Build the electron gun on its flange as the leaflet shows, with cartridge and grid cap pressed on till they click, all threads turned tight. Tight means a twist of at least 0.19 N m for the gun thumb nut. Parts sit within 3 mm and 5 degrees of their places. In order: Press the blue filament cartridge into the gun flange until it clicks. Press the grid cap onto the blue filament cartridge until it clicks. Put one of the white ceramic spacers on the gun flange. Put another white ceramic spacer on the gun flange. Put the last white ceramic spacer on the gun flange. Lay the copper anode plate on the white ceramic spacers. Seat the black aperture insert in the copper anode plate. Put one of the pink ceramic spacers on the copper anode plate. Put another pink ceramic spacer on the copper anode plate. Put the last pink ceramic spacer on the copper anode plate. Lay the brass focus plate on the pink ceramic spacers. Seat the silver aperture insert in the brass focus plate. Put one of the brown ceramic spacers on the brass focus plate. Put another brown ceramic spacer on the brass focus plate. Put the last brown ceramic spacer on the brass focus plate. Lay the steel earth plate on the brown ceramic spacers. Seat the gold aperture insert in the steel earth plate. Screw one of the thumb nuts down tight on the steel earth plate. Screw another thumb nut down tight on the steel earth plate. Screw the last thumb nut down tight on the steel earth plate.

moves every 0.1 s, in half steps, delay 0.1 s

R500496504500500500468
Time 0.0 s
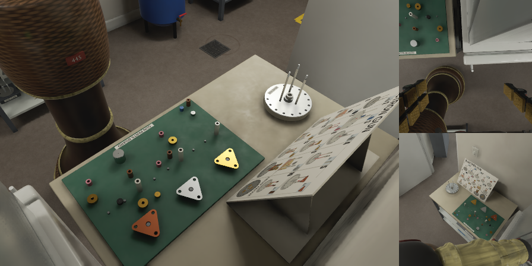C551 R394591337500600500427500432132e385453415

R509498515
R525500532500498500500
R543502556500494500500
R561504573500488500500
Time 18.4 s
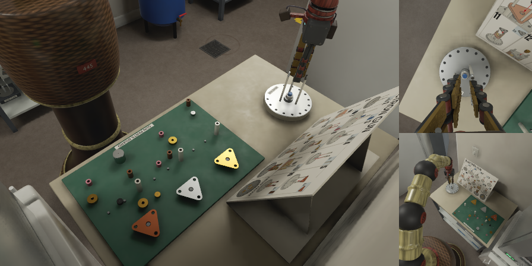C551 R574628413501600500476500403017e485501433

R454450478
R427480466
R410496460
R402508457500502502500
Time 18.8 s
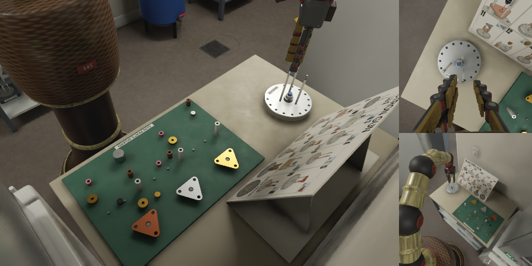C551 R563620408501600500476500403039e476489430

R404510456
R404512458
R404512458500502502500
R402512459
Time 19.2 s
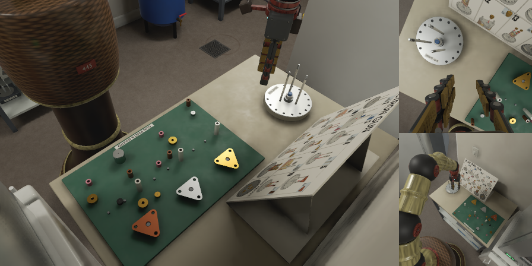C551 R545622399500600500475500403041e469484426

R402512459
R404512456
R404512456500502500500
R402514459
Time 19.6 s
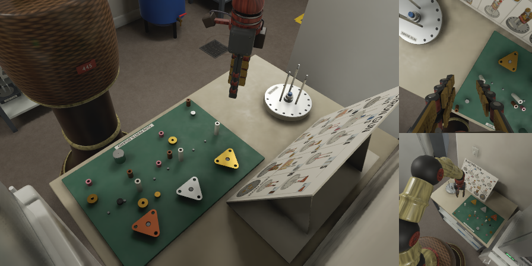C551 R522626389500600500474500403041e457477418

R404512458
R404512458
R406512456498502502500
R404514458
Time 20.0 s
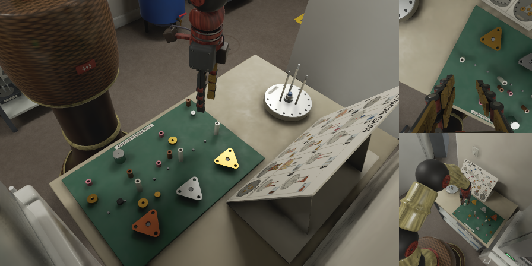C551 R504629380501600500474501404041e451475414

R404512458
R402512459
R404512456500502500500
R404514456
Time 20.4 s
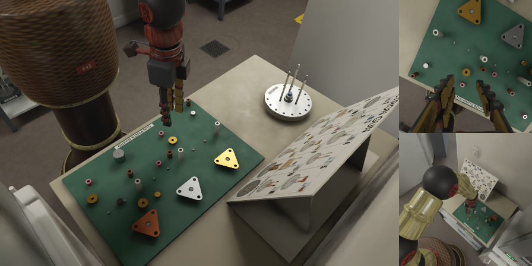C551 R483633371500600500473500404041e442474407

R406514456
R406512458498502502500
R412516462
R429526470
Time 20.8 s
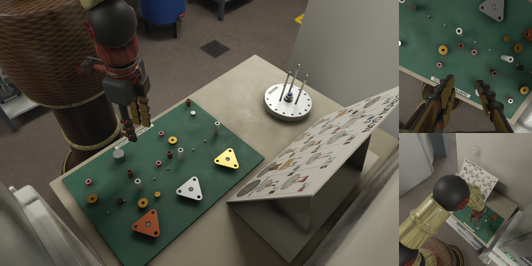C551 R463637361501600501472501404041e432474399

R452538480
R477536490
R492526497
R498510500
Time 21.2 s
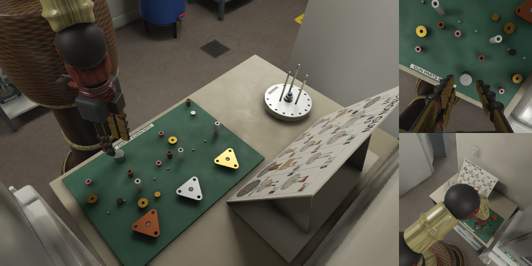C551 R452645356500600501471501404041e429480391

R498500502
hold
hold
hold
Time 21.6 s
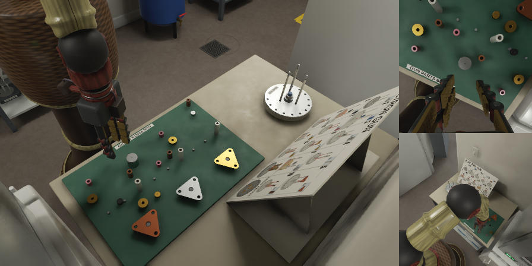C551 R451646356500600500471500404041e429480391

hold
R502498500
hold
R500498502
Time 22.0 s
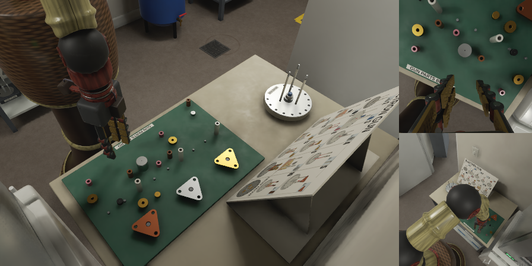C551 R452646356500600500471500404041e429481391

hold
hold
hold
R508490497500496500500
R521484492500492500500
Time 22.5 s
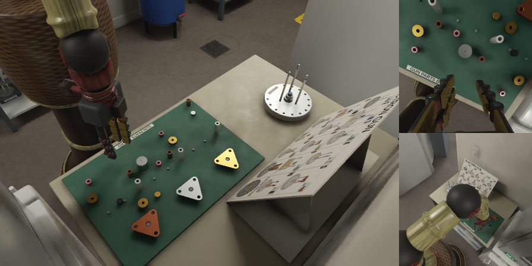C551 R452646356500600500471500404041e429480391

R541486486500486500500
R555494483500482500500
R555498481500482500500
R545500484500484498500
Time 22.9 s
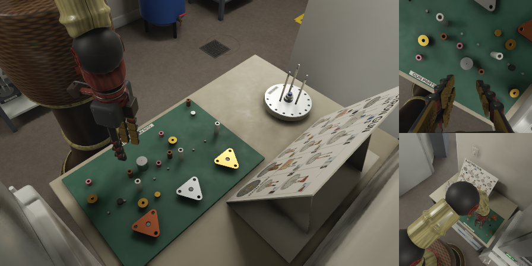C551 R462644352499600500482500402041e435482391

R525506492500490498500
R510508495
hold
R500498500
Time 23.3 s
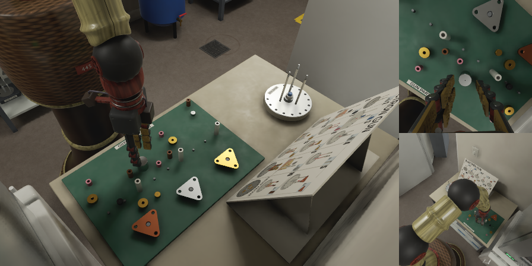C551 R467646351500600500488500401041e437484390

hold
hold
R498510500
R498524502
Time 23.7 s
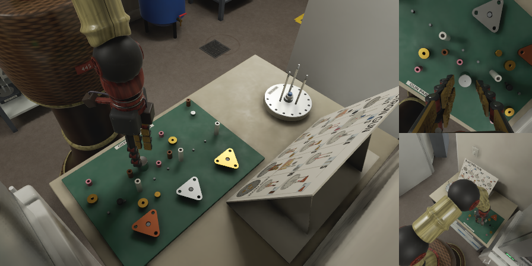C551 R467646351500600500488500401041e437484390

R496530502
R496528502
R496520502
R498514502
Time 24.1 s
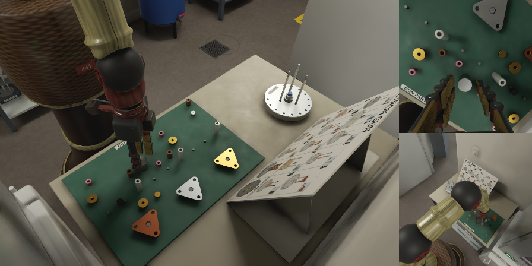C551 R467653351500600500488500401041e439490388

hold
hold
R498496500500498500460
hold
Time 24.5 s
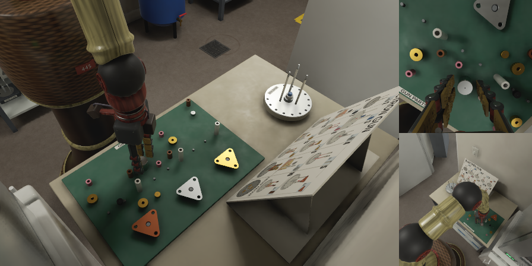C551 R467654351500600500488500401041e439491387

hold
hold
hold
hold
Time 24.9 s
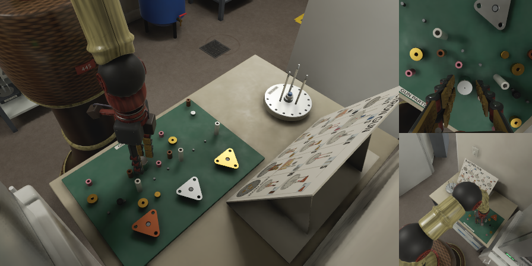C551 R467654351500600500489500401035e439491387

hold
hold
hold
hold
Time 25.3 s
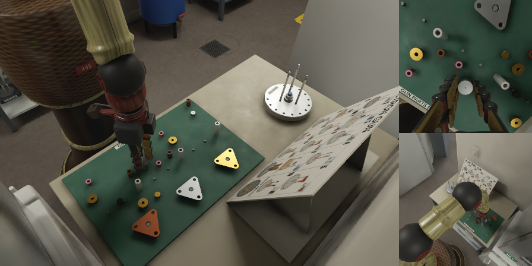C551 R467654351500600500489500401027e439491387

hold
hold
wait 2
R496496502
hold
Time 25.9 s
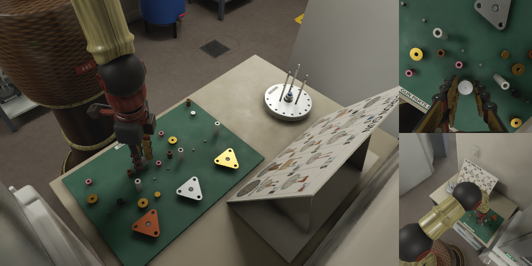C551 R467654351500600500489500401027e439491387

hold
hold
R498472500
R502446502
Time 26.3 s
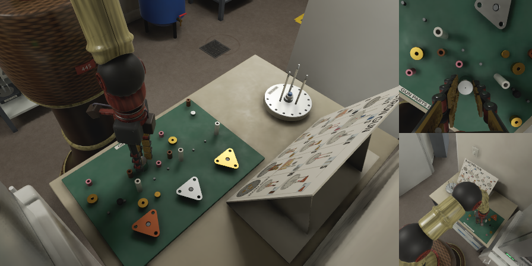C551 R467654351500600500489500401027e439491387

R519426512
R537424527500502500500
R564436539
R583456549502504500500
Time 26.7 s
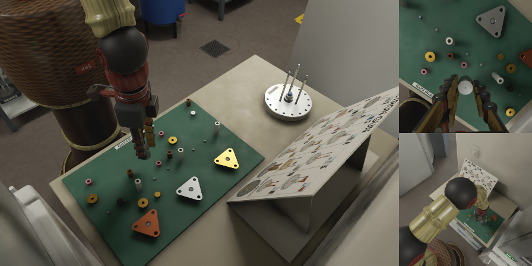C551 R473639354500600499488499401027e439479397

R591472552502504500500
R593476552502504500500
R591476554502504500500
R589474554500504498500
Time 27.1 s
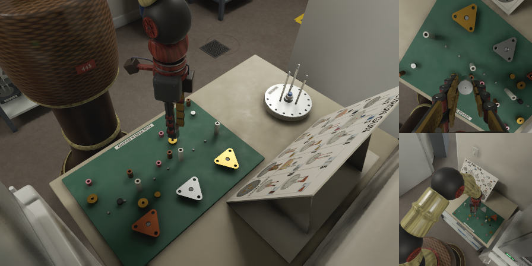C551 R493633366499600500485500401027e448478406

R589474554500504498500
R589474554502504498500
R589476554502504498500
R591474552
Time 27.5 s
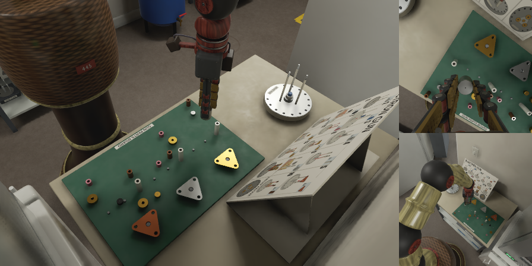C551 R513628378499600500482499402027e456479414

R591474552502504498500
R591474554502504498500
R589476554500504500500
R589474554500504498500
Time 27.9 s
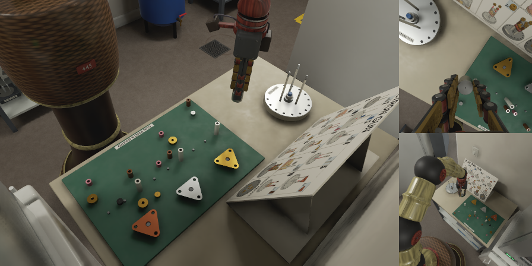C551 R531624388499600500480500402027e463481420

R589474554500504498500
R589474552500504498500
R589474552502504498500
R587476552502504498500
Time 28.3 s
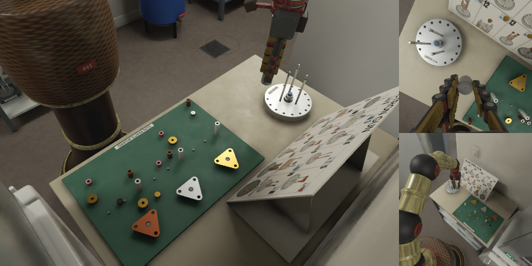C551 R554619402499600499476499403027e474487428

R578476547
R568482542
R551498532
R532518521500502498500
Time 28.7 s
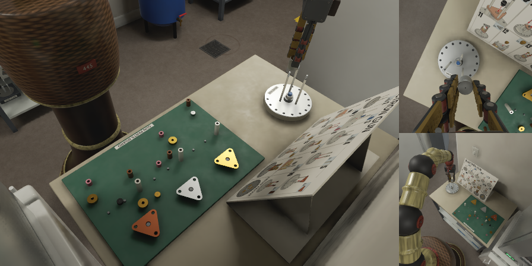C551 R571615412499600500475500403027e482495433

R515526511
R502522504
R496510500
hold
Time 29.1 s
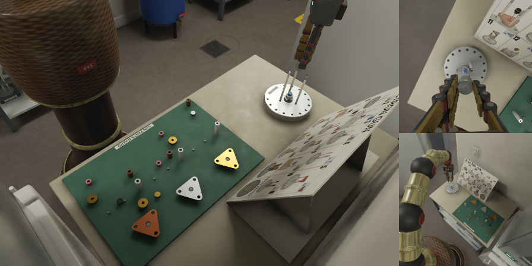C551 R575621414500600500474500403027e484499433

hold
hold
R496510500500494500500
R496520498500490500500
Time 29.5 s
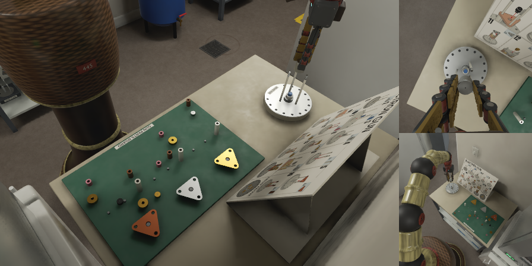C551 R574621414500600500474500403027e484499433

R496520498
R498512500
R496510500
R494508501
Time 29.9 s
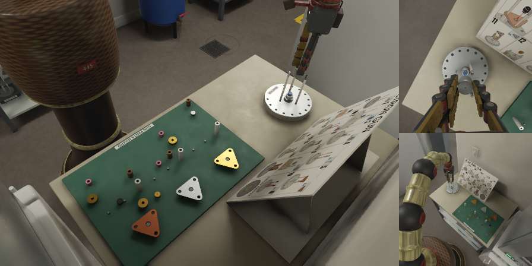C551 R575626414500600500478500402027e485503433

hold
R496498500
hold
hold
R498510500
